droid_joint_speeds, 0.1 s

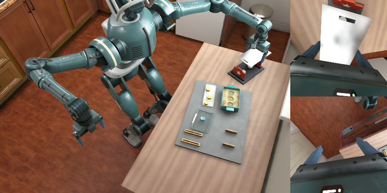R joints 44 115 -44 113 108 -86 5, 278 -509 229, 0 0 -100, 0 100 0, 110. L joints 89 61 -97 61 93 -83 81, 519 510 109, 1 0 -100, -99 16 -1, 103. Torso joints 333. Base. Camera 895 -685 1221, -47 39 -79, 71 70 -8

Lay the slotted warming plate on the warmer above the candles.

[0.00, 0.00, 0.01, 0.00, 0.00, 0.00, 0.01, 0.00, -0.03, -0.02, 0.00, -0.04, 0.00, 0.02, 0.01, 0.15, 0.000, 0.000, 0.000, 0.00]
